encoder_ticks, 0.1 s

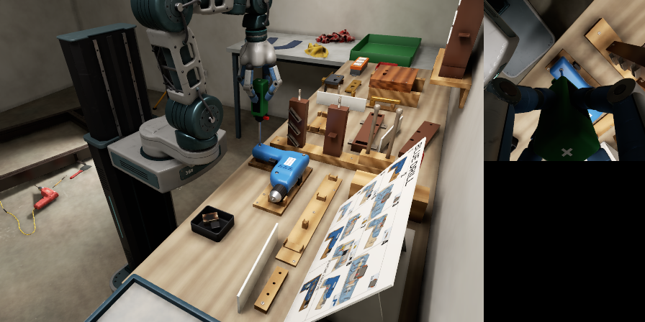R joints 4 -92 -19 120 11 77 71, 258 228 245, 4 2 -100, 99 11 4, 34, tips 0 -25 155, 26 0 156, 0 28 156, -28 0 156. Torso joints 576. Base. Camera 803 -538 624, -53 65 -55, 79 61 -3
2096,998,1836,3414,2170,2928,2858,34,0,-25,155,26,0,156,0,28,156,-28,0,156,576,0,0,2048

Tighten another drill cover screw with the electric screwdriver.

2099,1005,1842,3424,2155,2915,2867,20,0,11,130,-25,0,111,0,-26,111,25,0,111,575,0,0,2048
